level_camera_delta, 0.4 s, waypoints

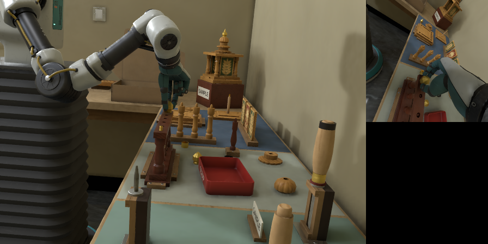R -31 186 984, 0 100 0, 29 0 96, 22, tips 16 28 124, 24 65 125, 6 65 125, -10 42 56, -22 42 51. Base. Camera 1117, 2 23 97, 100 -7 0

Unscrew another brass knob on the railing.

R500500501500526500507t500497500i500504500m500504500r500500500l500500500 B500500500
